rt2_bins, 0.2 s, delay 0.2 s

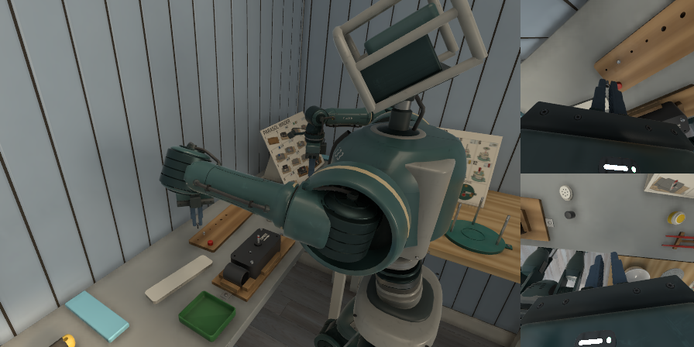R 327 -315 1027, 0 0 -100, 34 -94 0, 15. L 554 56 938, 1 1 -100, -71 -71 -1, 8. Base. Camera -48 632 1494, 48 -76 -43, -84 -54 1

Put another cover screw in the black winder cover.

0 128 128 128 128 128 128 221 101 134 133 127 128 211 255 128 128 128
